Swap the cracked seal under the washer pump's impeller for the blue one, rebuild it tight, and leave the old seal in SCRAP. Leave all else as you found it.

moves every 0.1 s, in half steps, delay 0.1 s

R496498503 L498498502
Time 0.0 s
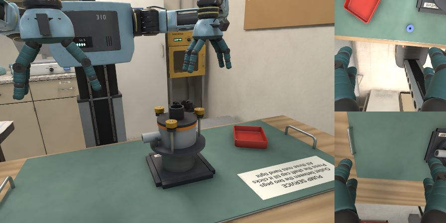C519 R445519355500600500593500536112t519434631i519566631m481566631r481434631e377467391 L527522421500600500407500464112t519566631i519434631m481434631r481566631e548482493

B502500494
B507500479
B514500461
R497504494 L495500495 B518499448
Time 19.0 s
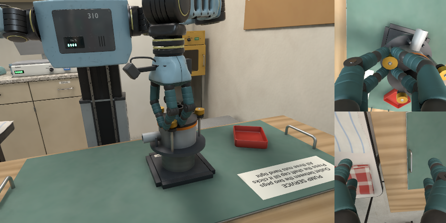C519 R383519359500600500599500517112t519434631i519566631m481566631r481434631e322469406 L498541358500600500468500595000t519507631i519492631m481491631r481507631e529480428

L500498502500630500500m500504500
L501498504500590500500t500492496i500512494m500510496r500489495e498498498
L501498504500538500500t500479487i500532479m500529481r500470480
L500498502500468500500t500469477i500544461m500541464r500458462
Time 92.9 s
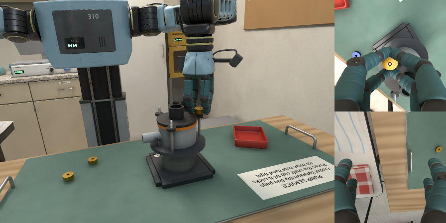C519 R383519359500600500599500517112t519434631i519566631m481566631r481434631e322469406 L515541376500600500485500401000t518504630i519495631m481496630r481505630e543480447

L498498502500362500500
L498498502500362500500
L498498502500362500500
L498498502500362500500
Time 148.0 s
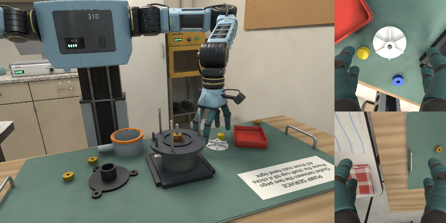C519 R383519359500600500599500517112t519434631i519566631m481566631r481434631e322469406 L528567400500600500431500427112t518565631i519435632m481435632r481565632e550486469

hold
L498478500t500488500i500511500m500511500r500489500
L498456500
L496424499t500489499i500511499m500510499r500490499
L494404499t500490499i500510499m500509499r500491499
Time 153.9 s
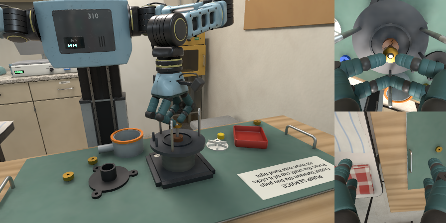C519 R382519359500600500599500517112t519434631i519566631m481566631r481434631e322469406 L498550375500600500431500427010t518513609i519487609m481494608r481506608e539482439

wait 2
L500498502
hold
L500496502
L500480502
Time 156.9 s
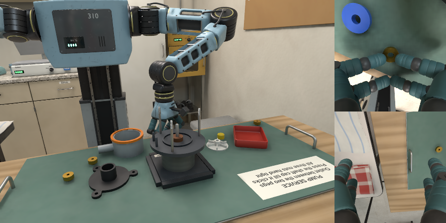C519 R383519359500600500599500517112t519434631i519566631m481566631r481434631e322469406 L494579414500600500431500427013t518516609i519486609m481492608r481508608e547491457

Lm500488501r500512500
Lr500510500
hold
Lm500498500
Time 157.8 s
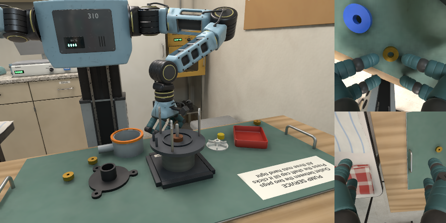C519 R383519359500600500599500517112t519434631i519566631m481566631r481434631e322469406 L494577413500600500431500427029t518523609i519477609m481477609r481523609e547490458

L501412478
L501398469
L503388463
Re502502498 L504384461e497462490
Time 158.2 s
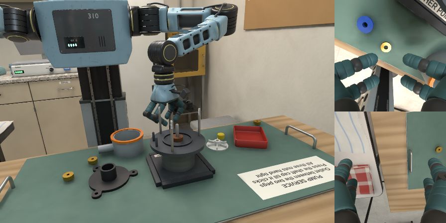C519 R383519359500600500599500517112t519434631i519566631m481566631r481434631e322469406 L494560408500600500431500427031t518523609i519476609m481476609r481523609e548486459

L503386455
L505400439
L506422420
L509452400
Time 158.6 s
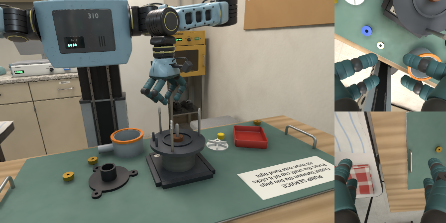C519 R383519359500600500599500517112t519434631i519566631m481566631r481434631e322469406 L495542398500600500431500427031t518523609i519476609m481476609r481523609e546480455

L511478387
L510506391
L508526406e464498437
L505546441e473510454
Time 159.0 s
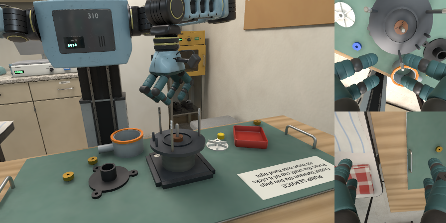C519 R383519359500600500599500517112t519434631i519566631m481566631r481434631e322469406 L497542379500600501431501427031t518523609i519476609m481476609r481523609e540479442

L503556469e484512474
L503554491e492520485
L500544500
L500524502
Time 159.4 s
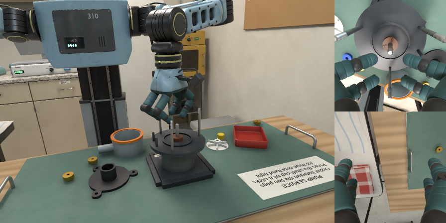C519 R382519359500600500599500517112t519434631i519566631m481566631r481434631e322469406 L498550375500600501431500427031t518523609i519476609m481476609r481523609e538481438

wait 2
L501500504
hold
L500502502
L500510502503500504500
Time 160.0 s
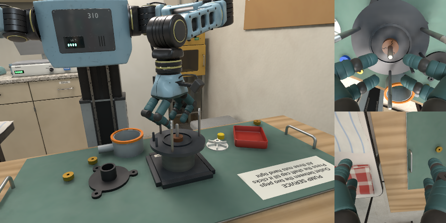C519 R382519359500600500599500517112t519434631i519566631m481566631r481434631e322469406 L498552375500600500431500427031t518523609i519476609m481476609r481523609e538482438

L498520502507500509500
L499528504510500511500
L499530504510500511500
L501524504507500507500
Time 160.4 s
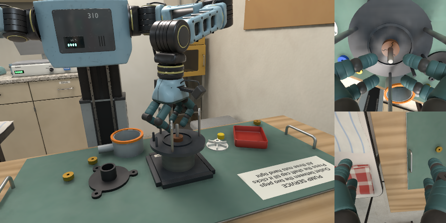C519 R382519359500600500599500517112t519434631i519566631m481566631r481434631e322469406 L497556375496600504431500427031t518523609i519476609m481476609r481523609e538484438

L500516502
L498510502
L498508502
hold
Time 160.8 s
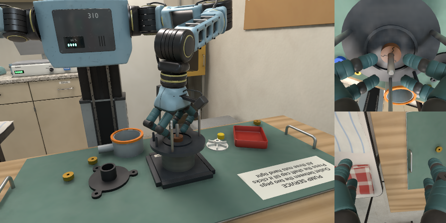C519 R383519359500600500599500517112t519434631i519566631m481566631r481434631e322469406 L497559375493600507431500427031t518523609i519476609m481476609r481523609e537485437

hold
L500502502r500501501
Lt500495500i500505500m500505500r500496501
hold
Lt500495500i500505500m500505500r500496501
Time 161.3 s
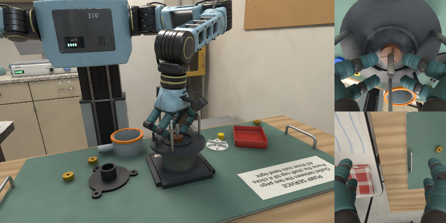C519 R382519359500600500599500517112t519434631i519566631m481566631r481434631e322469406 L497559375493600507431500427024t518520609i519479609m481479609r481521608e537486437

Lt501500500i500505500m500505500r500496501
Lt500501500i500501500m500505500r500496501
Lm500505500r500495500
Li500499500m500505500r500495500
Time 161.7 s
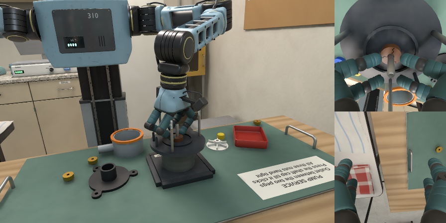C519 R382519359500600500599500517112t519434631i519566631m481566631r481434631e322469406 L497559375493600507431500427023t519520609i519481609m481485609r481516609e537486437

Lm500505500r500495500
Lm500505500r500495500
Lm500505500r500495500
Lm500505500r500495500
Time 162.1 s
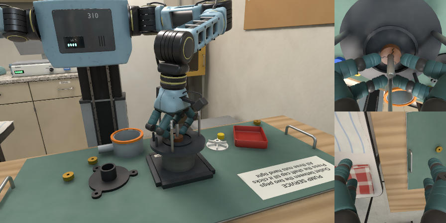C519 R382519359500600500599500517112t519434631i519566631m481566631r481434631e322469406 L497559375493600507431500427023t518520609i519481609m481490609r481510609e537486437

Lm500505500r500495500
Lm500502500r500497500
Lt500497498i500505497m500503497r500497497
hold
L500498502t500497499i500505498r500497497
L498496500500492502500
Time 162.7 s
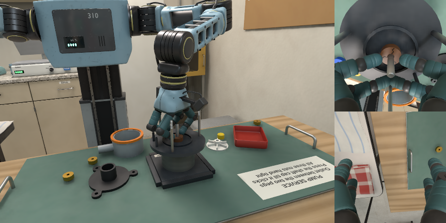C519 R382519359500600500599500517112t519434631i519566631m481566631r481434631e322469406 L497559375493600507431500427019t518518608i519483607m481494608r481507608e537485437

L498496498500478502500
L496498499500468500500t500498499i500503499m500503498r500497498
L496498499500470500500t500498499i500504498m500504498r500496498
L498498500500486500500t500497499i500505498m500505497r500495497
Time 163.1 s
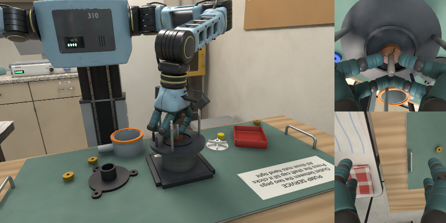C519 R383519359500600500599500517112t519434631i519566631m481566631r481434631e322469406 L497559375492600506443500418017t518517608i519484608m481494608r481506608e537486437

L501498504500510500500
L503496506500530500500t500496498i500506497m500506496r500494496
L505496507500542500500t500495498i500507496m500507496r500493496
L505496507500546500500t500495497m500507495r500493495
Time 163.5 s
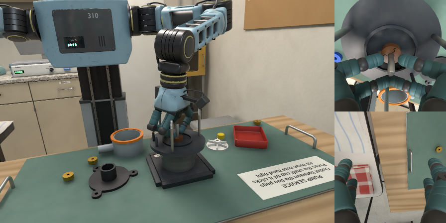C519 R383519359500600500599500517112t519434631i519566631m481566631r481434631e322469406 L497559375492599507433500425016t518517608i519484608m481495608r481506608e537486437

L505496507500546500500t500494497i500508495m500508495r500492495
L503496506500534500500i500509494m500509494r500491494
L501496504500510500500t500494496i500510493r500491493
L498496500500486500500t500493496i500511493m500510493r500490493
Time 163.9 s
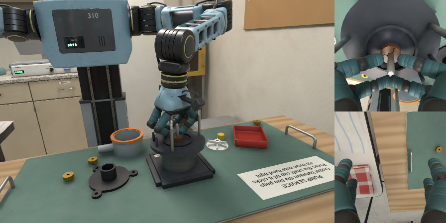C519 R383519359500600500599500517112t519434631i519566631m481566631r481434631e322469406 L498559376494599508420500441016t518517608i519484609m481495608r481506608e537486437

L496496499498470500500i500512492m500510492r500490492e500492498
L493496497498460498500t500492495i500512491r500489491
L493496497500456498500i500513491m500511491
L495494497500458500500i500514490m500512490r500488490
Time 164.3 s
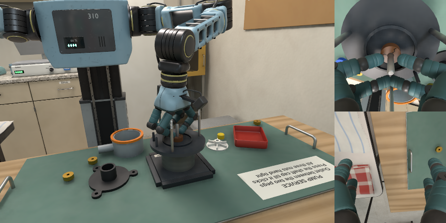C519 R383519359500600500599500517112t519434631i519566631m481566631r481434631e322469406 L497558375493600507434500425016t518516608i519484609m481495608r481505608e537485437

L496494499500466500500t500491494
L498494500498486500500i500515489m500513490r500487490
L501494504500510500500t500490493i500515488m500513489r500486489
L503494506500532500500
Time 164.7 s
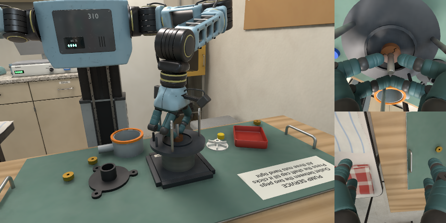C519 R383519359500600500599500517112t519434631i519566631m481566631r481434631e322469406 L497558375492599506444500417016t519516608i519484609m481495608r481505608e537485437

L503494508500542500500i500516486m500514487r500485487
L505494507498546498500
L505494507498546498500t500489492i500518485m500515486r500485486
L503494508500532498500
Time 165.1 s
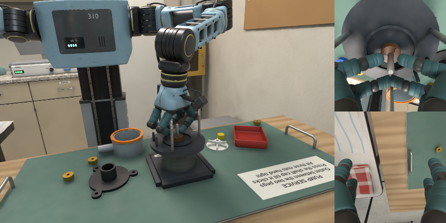C519 R383519359500600500599500517112t519434631i519566631m481566631r481434631e322469406 L498558376493599508423500436016t519516608i519484609m481495608r481505608e537485437

L501494504500510500500t500488491i500518484m500516485r500484485
L496494503500486500500i500519483r500483484
L496492499498470500500
L494492499498460500500t500487490i500520481m500517483r500483483
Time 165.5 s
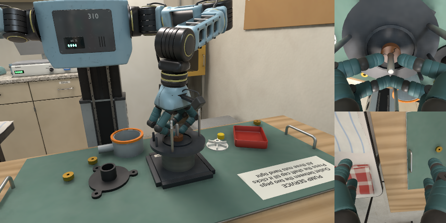C519 R383519359500600500599500517112t519434631i519566631m481566631r481434631e322469406 L498558376493599508424500434016t519516608i519485609m481495608r481505608e537485437

L493492497498456500500
L493492497500458498500t500486490i500521480m500518482r500482482
L495494497500466498500
L498494500500486498500t500486489i500521479m500519481r500481481
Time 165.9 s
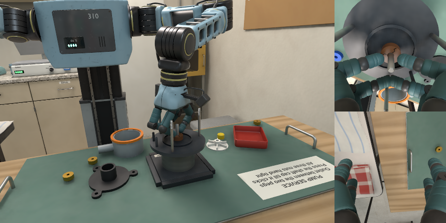C519 R383519359500600500599500517112t519434631i519566631m481566631r481434631e322469406 L497558375492599506443500418015t519516609i519484609m481496608r481505608e537485437

L501494504498512500500
L503492508500532500500t500485488i500522477m500519480r500481479
L503492508500542500500
L505492507500542498500i500523476m500520479r500480478e497492494
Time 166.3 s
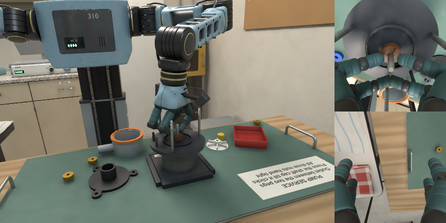C519 R383519359500600500599500517112t519434631i519566631m481566631r481434631e322469406 L497557375492599507433500426015t519516609i519484609m481496608r481505608e537485437

L503492508498540498500
L503490506t500484487i500523475m500520478r500479477
L499488504498504500500i500524474m500521477r500479476
L496486501500484500500
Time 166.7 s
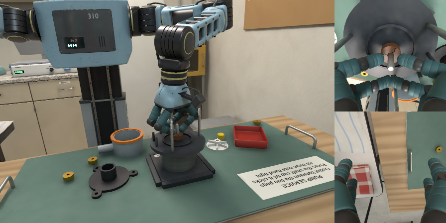C519 R383519359500600500599500517112t519434631i519566631m481566631r481434631e322469406 L498557376494599508421500438015t519516609i519485609m481496608r481505608e537484437

L496484499500474500500
L496480499500474498500
L496476501498478498500
L498468500498486498500
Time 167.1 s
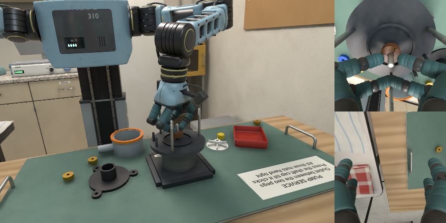C519 R383519359500600500599500517112t519434631i519566631m481566631r481434631e322469406 L497555375493599507432500427015t519516609i519485609m481496608r481505608e538484437

L498468502
L498470502498502498500
L499476504498506498500
L501480504500508498500
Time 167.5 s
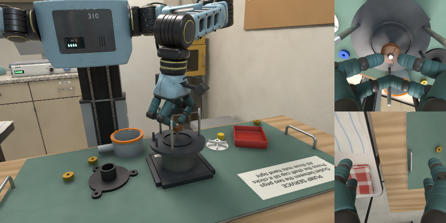C519 R383519359500600500599500517112t519434631i519566631m481566631r481434631e322469406 L497551375493600506433500426015t519516609i519485609m481496608r481505608e538482438

Li500524473
L500490502500502500500
hold
L498494502
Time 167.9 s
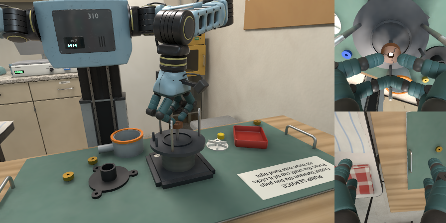C519 R383519359500600500599500517112t519434631i519566631m481566631r481434631e322469406 L498550375493599507431500428015t519516609i519485609m481496608r481505608e538482438

hold
L498492502t500485489i500522477m500519481r500481480
L498488502t500488492i500519482m500516485r500484485
L498484502t500490494i500516485m500513488r500487488
L498478502t500492495i500515487m500512490r500488490
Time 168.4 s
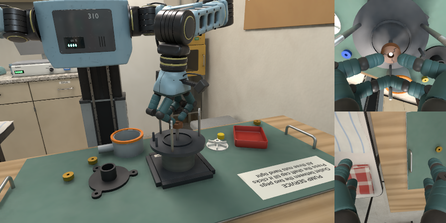C519 R383519359500600500599500517112t519434631i519566631m481566631r481434631e322469406 L498549375492599507431500428015t519516609i519485609m481496608r481505608e538482438

L498466502t500493495i500513488m500510491r500489491
L499454504t500493496i500512490m500510493r500490492
L516446510t500493496i500511491m500509493
L546452521t500493496i500510493r500491493
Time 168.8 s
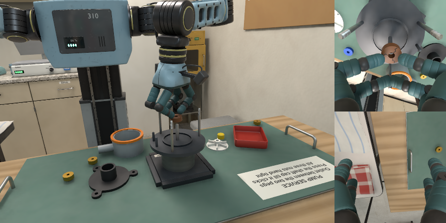C519 R382519359500600500599500517112t519434631i519566631m481566631r481434631e322469406 L497543375493600506431500428016t519517610i519486608m481495609r481505609e539480439

L578462537t500495498i500506496m500506496r500494496
L605480551t500495497i500507495m500507495r500493495
L616502555t500494496
L618524557t500493496i501508495m500508494r500492494e532512578
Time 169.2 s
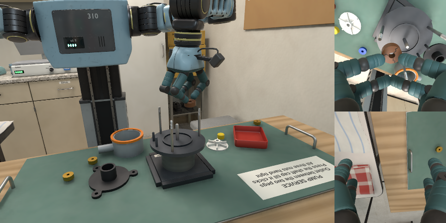C519 R382519359500600500599500517112t519434631i519566631m481566631r481434631e322469406 L511537381492600506431499428016t519518610i519486608m481495609r481506609e545480451

L613544554e523510569
L609556552
L607564551
L605568551
